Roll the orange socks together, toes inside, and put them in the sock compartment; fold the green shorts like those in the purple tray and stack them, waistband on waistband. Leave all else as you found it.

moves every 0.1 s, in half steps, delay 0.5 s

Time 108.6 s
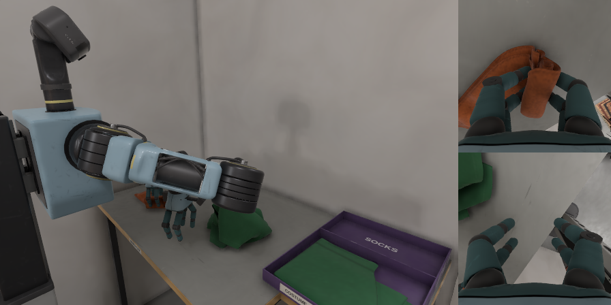C516 R459614434500600500463500407059t519462631i519537631m481537631r481463631e503552371 L411637527500599485499485401009t519515629i519489628m481488628r481514629e337575518

L500498500
hold
hold
hold
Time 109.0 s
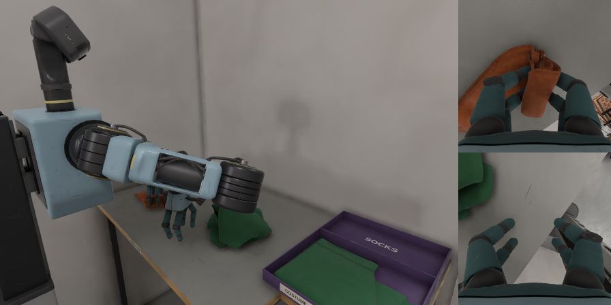C516 R459614434500600500463500407059t519462631i519537631m481537631r481463631e503552371 L411637528500597477499477403009t519515630i519490628m481489629r481514630e339575518

hold
hold
hold
hold
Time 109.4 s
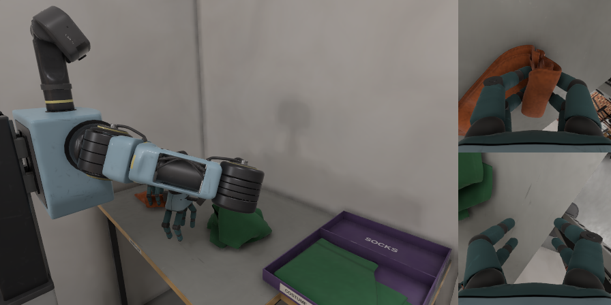C516 R459614434500600500463500407059t519462631i519537631m481537631r481463631e503552371 L411637529500596473499473404009t519515630i519490628m481489629r481515630e340575518

L506494490500498500500
L513490477
L522486466499496502500
L526486461499496502500
L530488456497496501500
L534490453496496499500
L535490451496496499500
L537492450496496500500
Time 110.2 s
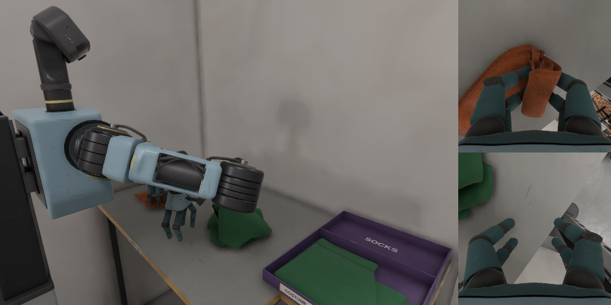C516 R459614434500600500463500407059t519462631i519537631m481537631r481463631e503552371 L413636527500596474500474404009t519515630i519490628m481489629r481515630e340575518

L536492454496494500500
L535494456494496500500
L532496459494496498500
L526498463496496499500
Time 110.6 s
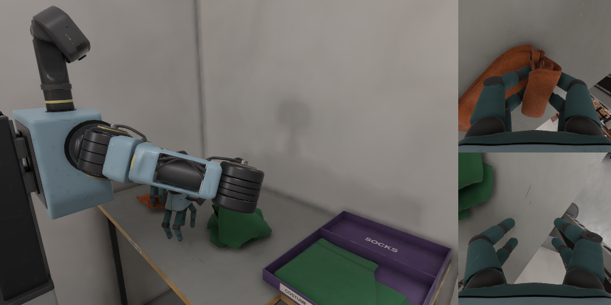C516 R459614434500600500463500407059t519462631i519537631m481537631r481463631e503552371 L418634520500596472502472404009t519515630i519490628m481489629r481515630e343577517

L517498474
hold
hold
hold
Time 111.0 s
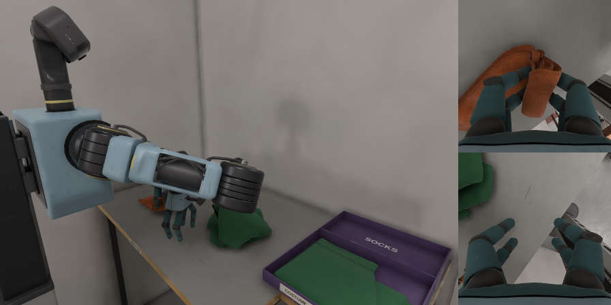C516 R459614434500600500463500407059t519462631i519537631m481537631r481463631e503552371 L424633513501595470505470405009t519515630i519490628m481489629r481515630e348580516

hold
hold
hold
hold
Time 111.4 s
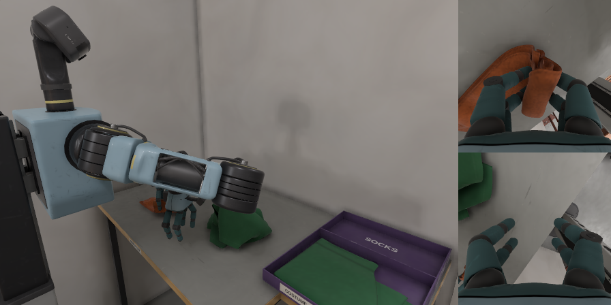C516 R459614434500600500463500407059t519462631i519537631m481537631r481463631e503552371 L427633509502595469506469405009t519515630i519490628m481489629r481515630e350581515

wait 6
L497496501494496500500
L496490505490490498500
L494488509486486499500e490492504
L492488510484484498500
L491488512482482497500
L490490513482480497500
L490492515480478496500
L487494516480476496500
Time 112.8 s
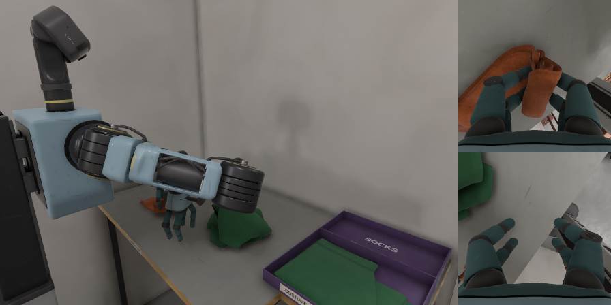C516 R459614434500600500463500407059t519462631i519537631m481537631r481463631e503552371 L427632509503594467508467406009t519515630i519490628m481489629r481515630e350581515

L486498518481474494500
L486498518481474493500
L486500520481472493500
L486498520481472493500
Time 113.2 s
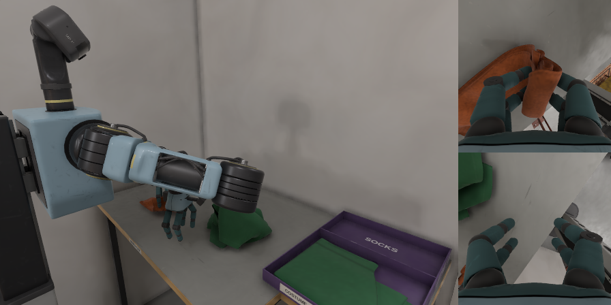C516 R459614434500600500463500407059t519462631i519537631m481537631r481463631e503552371 L426631511508591459516458411009t519515630i519490628m481489629r481515630e347580515

L486500520483472493500
L486500518483472493500
L484504517485474494500
L484504517486474492500
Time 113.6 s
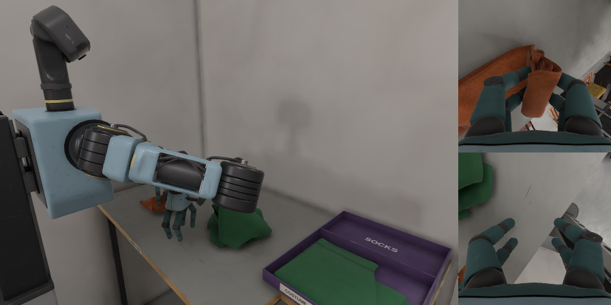C516 R459614434500600500463500407059t519462631i519537631m481537631r481463631e503552371 L424630514516585450526448419009t519515630i519490628m481489629r481514630e343580515

L486510514488476493500
L486512514490476494500
L488514513491478494500
L488514513491480494500
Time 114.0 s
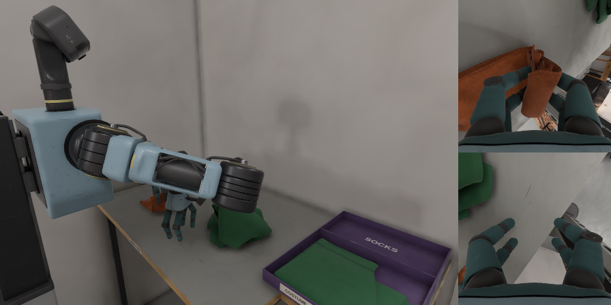C516 R459614434500600500463500407059t519462631i519537631m481537631r481463631e503552371 L422630517528579446536439429009t519515630i519490628m481489629r481514630e338580513

hold
hold
hold
L499500497500498500500
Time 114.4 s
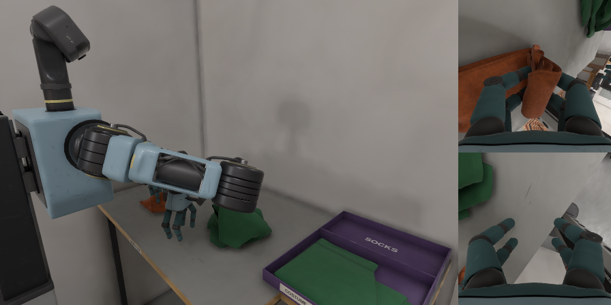C516 R459614434500600500463500407059t519462631i519537631m481537631r481463631e503552371 L420631520539574445543432440009t519515630i519490628m481489629r481514630e334580511

hold
hold
hold
hold
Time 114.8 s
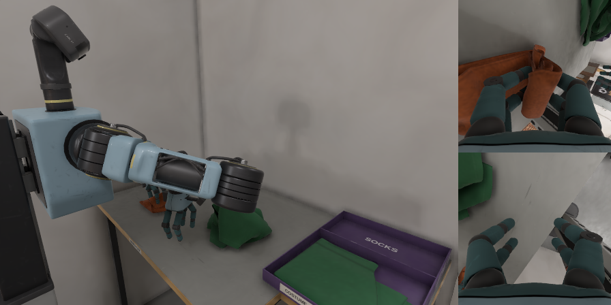C516 R459614434500600500463500407059t519462631i519537631m481537631r481463631e503552371 L419633522545571446546429446009t519515630i519490628m481489629r481514630e331581510

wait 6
Lt500485493i500520490m500521489r500475487
L500500500t500476488i500531480m500532479r500464477
L500500500502500501500t500475487i500532478m500533477r500463475
L497500501t500477488i500529481m500530480r500465477
L497500501503500503500t501481491i500523487m500525486r500471483
L496500500503500503500t501483493i500521489m500522488r500473486
Lt501487495i500514493m500516492r500480490
L497498501504500501500t500498499i500499500m500501499r500495497
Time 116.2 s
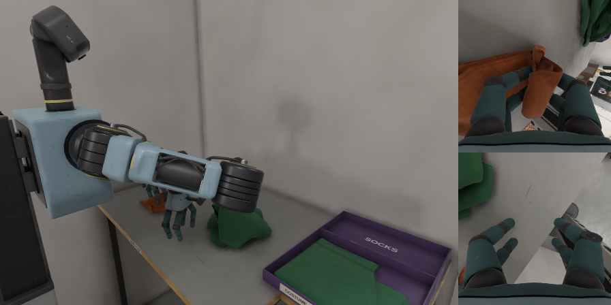C516 R459614434500600500463500407059t519462631i519537631m481537631r481463631e503552371 L419633522546571446546429446008t518515630i519491628m481490628r481514630e331581509

L497498501t500505501i500489503m500490502r500506501
L497500503504498501500t500508501i500486503m500487502r500509501
L495500502507498505500t500509501i500486502m500487502r500510501
L495500502510500508500t500507501i500489501m500489501r500509500
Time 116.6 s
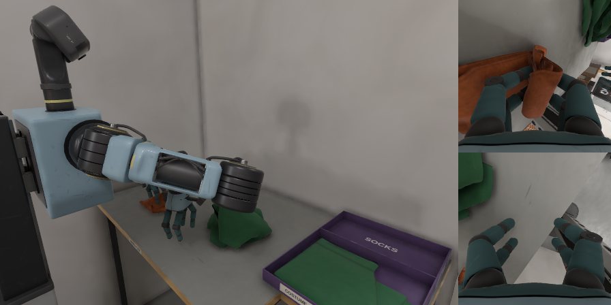C516 R459614434500600500463500407059t519462631i519537631m481537631r481463631e503552371 L419633522545572447547431445008t518515630i519491628m481490629r481514630e331580510

L495498502513500512500t500504500i500495500m500495500r500505500
L494498504514500512500t500504500i500496500m500496500r500505500
L494498504514500512500r500503500
L493498506514500512500t500505500i500496500m500496500r500505500
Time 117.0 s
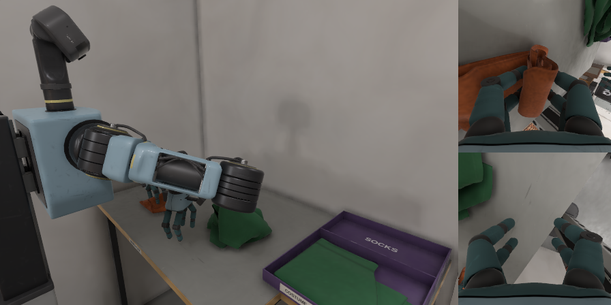C516 R459614434500600500463500407059t519462631i519537631m481537631r481463631e503552371 L418633523544573448547432444021t518520631i519482630m481482630r481519631e331580510

L493498506516500513500t500503500
L493498508516500513500t500505500i500495500m500495500r500505500
L493498506516500513500
L491498507516500513500t500505500i500494500m500494500r500505500
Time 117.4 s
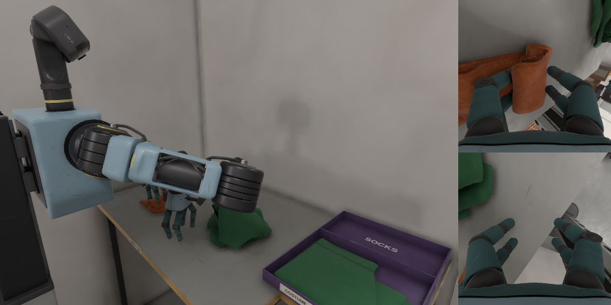C516 R459614434500600500463500407059t519462631i519537631m481537631r481463631e503552371 L418634524540579453551438440038t518527631i519473631m481472631r481527631e330579511

L491498507517500516500r500504500
L490496509519500516500t500504500i500496500m500496500r500504500
L493496508519500516500
L493496506521500517500t500501500
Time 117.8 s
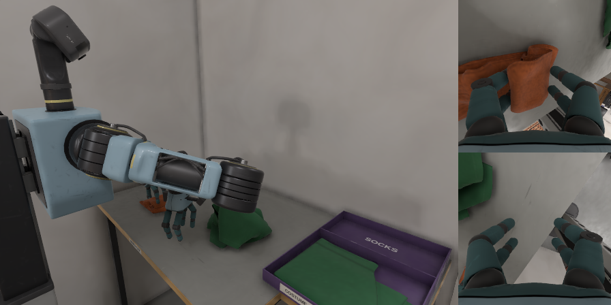C516 R459614434500600500463500407059t519462631i519537631m481537631r481463631e503552371 L416634525534585460555448435047t518532631i519469631m481469631r481532631e330577512

L495496502523500518500
L496496500524500520500t500499500
L498496499526500521500
L500496500524500520500
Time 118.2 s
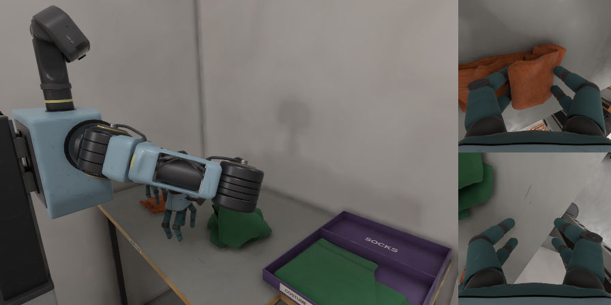C516 R459614434500600500463500407059t519462631i519537631m481537631r481463631e503552371 L415634527527591469559459431057t518537631i519464631m481463631r481536631e330576513

L501496498518500514500
hold
hold
hold
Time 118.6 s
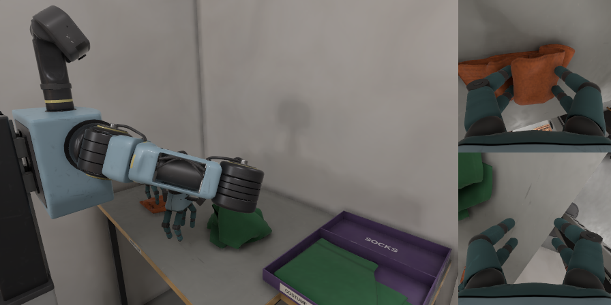C516 R459614434500600500463500407059t519462631i519537631m481537631r481463631e503552371 L414634528517597480563474427059t518538631i519463631m481463631r481538631e332575515

hold
hold
hold
L499500497
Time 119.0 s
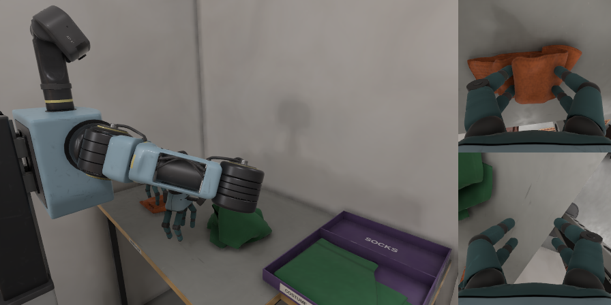C516 R459614434500600500463500407059t519462631i519537631m481537631r481463631e503552371 L414633528508599491565488425058t518537631i519463631m481462631r481538631e335576516

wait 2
L500488496503500503500t500501500i500499500m500499500r500501500
L500476496506500507500t500503500i500497500m500497500r500503500
L500470494510500508500
L503472493510500508500t500505500i500495500m500495500r500505500
L504480491510500508500
L506488490510500508500t500505500i500494500m500495500r500505500
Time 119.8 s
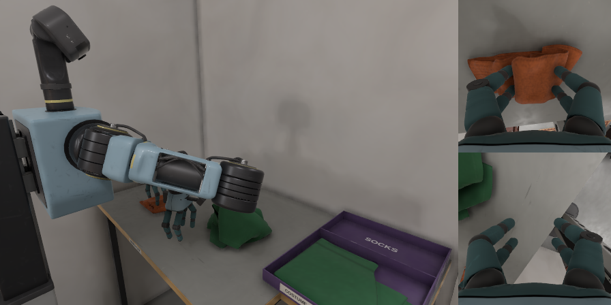C516 R459614434500600500463500407059t519462631i519537631m481537631r481463631e503552371 L414633528508599492565489424058t518537631i519463631m481462631r481538631e335576515

L508494486510500508500i500496500m500496500r500504500
L510496485510502508500t500505500i500495500m500495500r500505500
L511498483510500508500m500496500r500504500
L513498484508500507500t500504500i500495500m500495500r500505500
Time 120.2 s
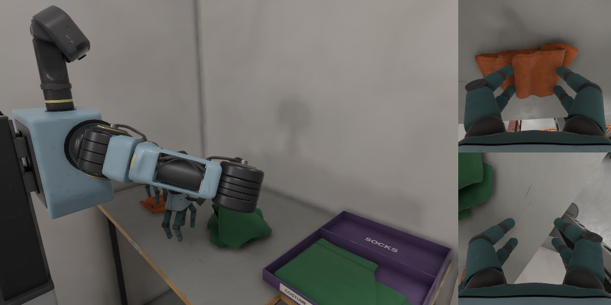C516 R459614434500600500463500407059t519462631i519537631m481537631r481463631e503552371 L414629527503600496565495424066t518542631i519459631m481459631r481541631e336575516

L513498484508500507500
L510498485507500505500
L507498488r500501500
L503500493
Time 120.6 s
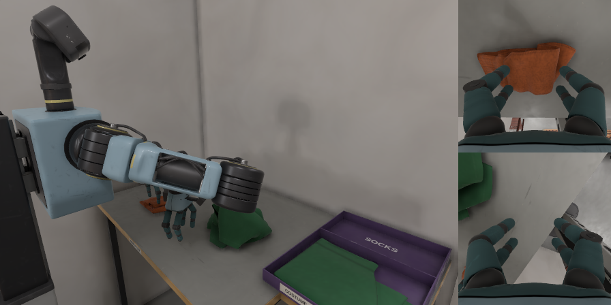C516 R459614434500600500463500407059t519462631i519537631m481537631r481463631e503552371 L415628526499600502565502424076t518547631i519454631m481454631r481546631e340577516

hold
hold
hold
L495498502t500498500i500503500m500504500r500497500
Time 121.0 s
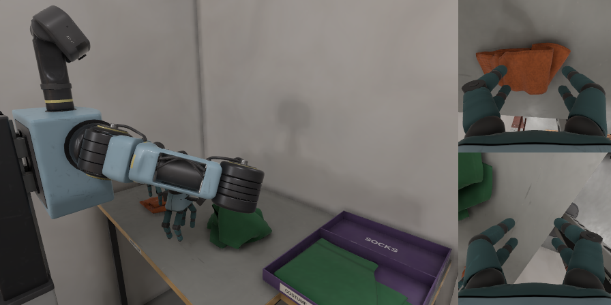C516 R459614434500600500463500407059t519462631i519537631m481537631r481463631e503552371 L418628523495600506565508424083t518550631i519450631m481450631r481550631e344578516

L493498508t500493501i500510501m500511501r500490501
L489500511498500499500t500499500i500502500m500502500r500498500
L489500511t500494500i500509500m500509500r500491500
L489500511498500499500t500498499i500501499m500500499r500499499
L489498511t500497500i500505500m500506500r500494500
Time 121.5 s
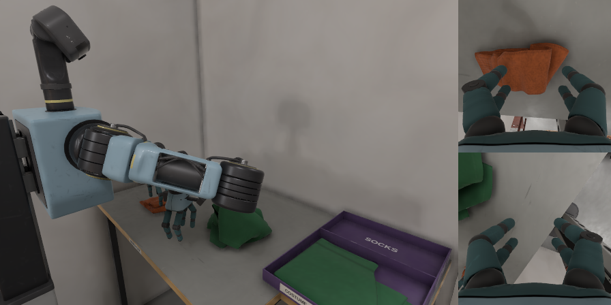C516 R459614434500600500463500407059t519462631i519537631m481537631r481463631e503552371 L418628523495600506565508424083t518550631i519450631m481450631r481550631e344579516

L492498510498500499500t500498500i500501500m500501500r500499500
L492498510t500495500i500507500m500508500r500493500
L493500508499500497500t500497500i500502500m500501500r500499500
L493500508499500497500t500496499i500507499m500507499r500493499
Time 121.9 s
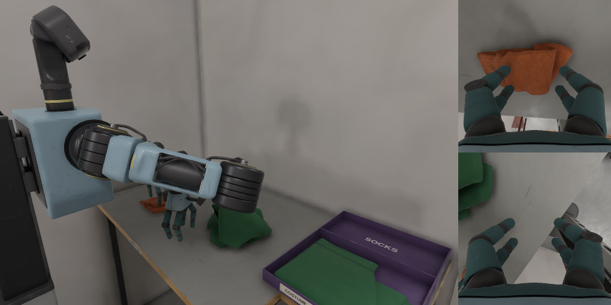C516 R459614434500600500463500407059t519462631i519537631m481537631r481463631e503552371 L416628525495600505565507424071t518544631i519457632m481458631r481543632e343578516

L493500508t500497500i500501500m500501500r500499500
L493500508498500499500t500495499i500508499m500508499r500492499
L493500506498500499500t500497500i500501500m500501500r500499500
L493500506t500495500i500508499m500508499r500492499
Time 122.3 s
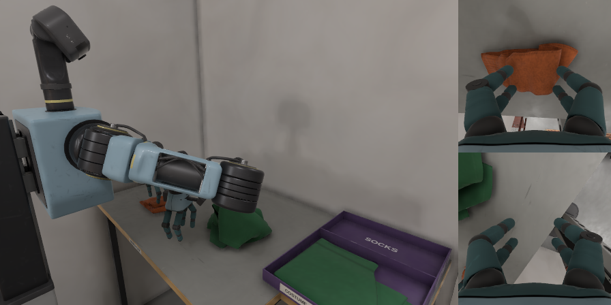C516 R459614434500600500463500407059t519462631i519537631m481537631r481463631e503552371 L415628526495600504565506424063t518540631i519461631m481462631r481539631e342577517

L494500504499500497500t500498500i500501500m500500501r500499500
L494500504t500496500i500507499m500507499r500493499
L495500502499500497500i500501500m500500501r500500501
L495500502498500499500t500495500i500507499m500507499r500493499
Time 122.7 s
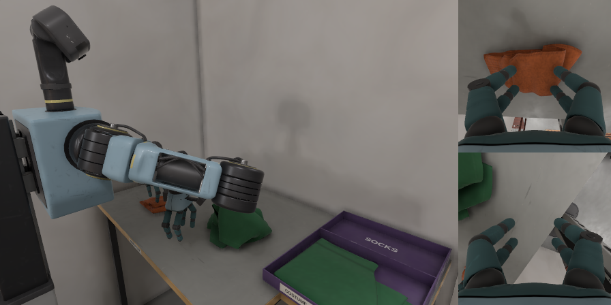C516 R459614434500600500463500407059t519462631i519537631m481537631r481463631e503552371 L414628528496600504565505424053t518536631i519466631m481467631r481534631e340576517

L497500501498500499500i500501501m500500501r500499501
L497500501496500499500t500496500i500506500m500507499r500494499
L497500501493500495500t500498501i500500501m500500501r500500501e494492504
L497502501490500492500t500496500i500506499m500507499r500493499
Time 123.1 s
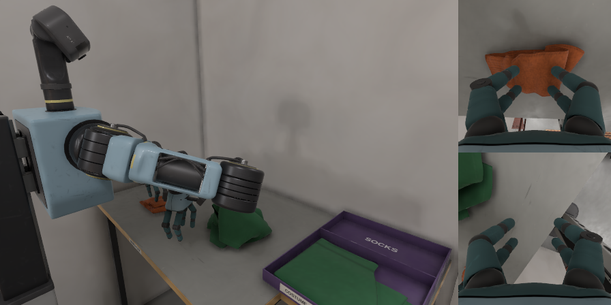C516 R459614434500600500463500407059t519462631i519537631m481537631r481463631e503552371 L413628529497600503565504424045t518532631i519471630m481471631r481529630e339576517

L497506501486500488500t500499500i500499500m500499500r500501500
L497510501481500484500t500499500i500501500m500501500r500499500
L498514499478500480500i500499500m500498500r500502500
L498516499478500480500m500501500r500500501
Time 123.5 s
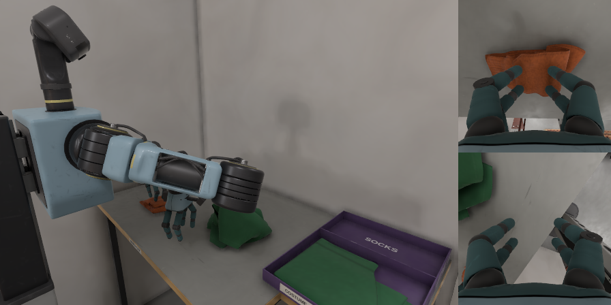C516 R459614434500600500463500407059t519462631i519537631m481537631r481463631e503552371 L413629529498600501565502424036t518527631i519475631m481475631r481525631e338576517

L498516499478500480500t500496499i500505499m500506499r500495499
L497516501478500480500t500492498i500511497m500512497r500489497
L497516501476500480500t500487496i500519494m500519494r500481494
L498514499476500480500t500486496i500520493m500520493r500480493
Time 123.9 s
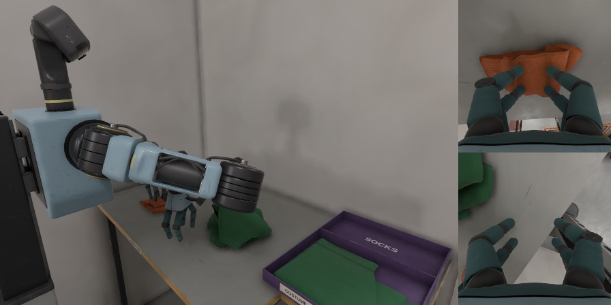C516 R459614434500600500463500407059t519462631i519537631m481537631r481463631e503552371 L413630529505600493564491424033t518525631i519476631m481476631r481524631e336574517

L499512497478500480500i500513496m500513496r500487496
L500512496478498480500t500497500i500504500m500504499r500495499
L500510496478498480500t500501501i500498502m500499501r500500501
L501508496479500483500t500504502i500493504m500494503r500506503
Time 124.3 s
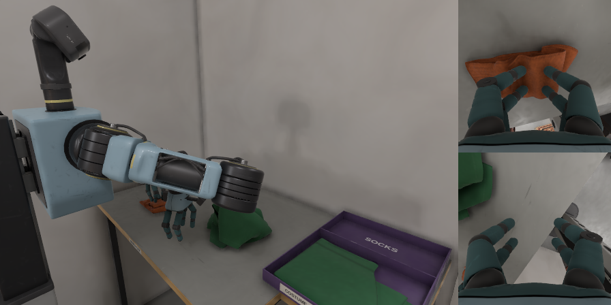C516 R459614434500600500463500407059t519462631i519537631m481537631r481463631e503552371 L413633529516597480562474426021t518520630i519482629m481483629r481518629e332574516

L501506496484500487500t500506503i500489505m500490504r500509504
L501504496489500489500i500492504m500493504r500507504
L501504496492500493500t500499500i500503500m500503500r500497500
L500504496494500493500t500491497i500514495m500514495r500486495
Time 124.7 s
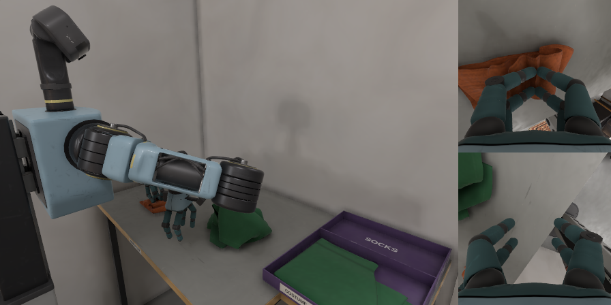C516 R459614434500600500463500407059t519462631i519537631m481537631r481463631e503552371 L413635529527591467559458431000t518511628i519495626m481494626r481507627e330575514

L501502496493500495500t500486494i500521490m500521490r500479490
L501502496495500496500t500488495i500517491
L501502496497500497500i500515492
Lm500514493r500486493
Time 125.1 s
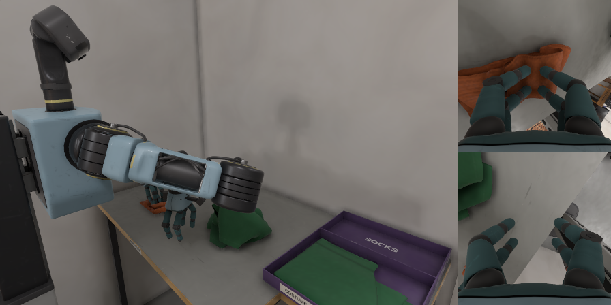C516 R459614434500600500463500407059t519462631i519537631m481537631r481463631e503552371 L414636529534585459555447435013t518516630i519486630m481487630r481514630e330576513

hold
hold
hold
hold
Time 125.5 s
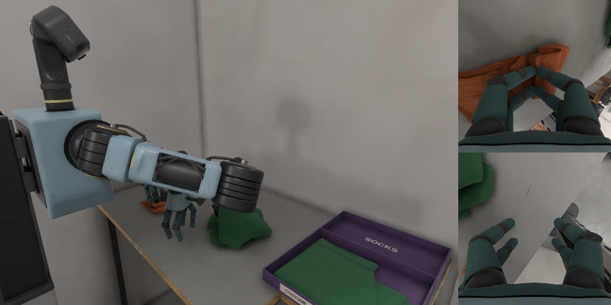C516 R459614434500600500463500407059t519462631i519537631m481537631r481463631e503552371 L414636528536582456553443437000t518510628i519494628m481495628r481506628e330577512

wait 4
L499496497
L499492497i500514493m500513493r500487493
L500488496t500492498i500512495m500511495r500489495
L501488496t500493498i500511495m500510495r500490495
L502490494t500496499i500506498m500506498r500494498
L502490494t500503501i500496501m500495501r500504501
L502492494t500507501i500490502m500489502r500511502
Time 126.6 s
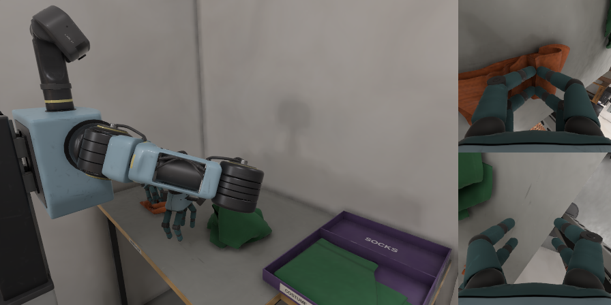C516 R459614434500600500463500407059t519462631i519537631m481537631r481463631e503552371 L414637528537582456553443437000t518510629i519494628m481495628r481506628e330577512

L502494494502500501500t500509501i500487502m500488502r500512502
L502496494503500503500t500508501i500489502m500489502r500510502
L502498494507500505500t500506501i500492501m500492501r500508501
L503498493510500508500t500504501m500494501
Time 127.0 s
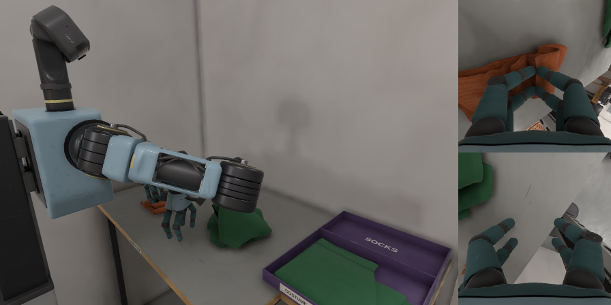C516 R459614434500600500463500407059t519462631i519537631m481537631r481463631e503552371 L414635528537582456553443438000t518510629i519493629m481495628r481506628e330577512

L506498491513500510500t500505500i500495500m500494500r500506500
L506500490516500513500i500496500
L506500490516500513500
L506504491517500516500
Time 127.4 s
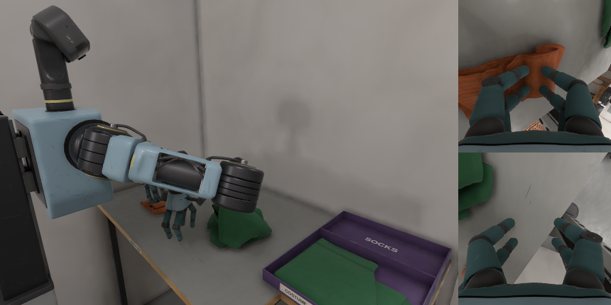C516 R459614434500600500463500407059t519462631i519537631m481537631r481463631e503552371 L415634527536583457554444437019t518518630i519483631m481484631r481517630e330577512

L506506491517500516500i500502500m500501500r500499500
L505508493517500516500t500494499i500511498m500510498r500490498
L503510493516500513500t500488497i500519494m500518495r500482495
L502508494t500484495i500523491m500523491r500477491
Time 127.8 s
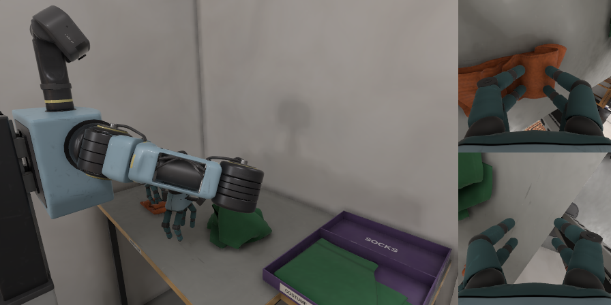C516 R459614434500600500463500407059t519462631i519537631m481537631r481463631e503552371 L416634526532587462556451434031t518524631i519477631m481477631r481523631e330576513

Lt500486496i500519492m500519493r500481493
L499504497500500500500t500490497m500514494r500486494
L499502497497500497500m500513495r500486495
L499502497495500496500t500491497i500513495m500514494r500485494
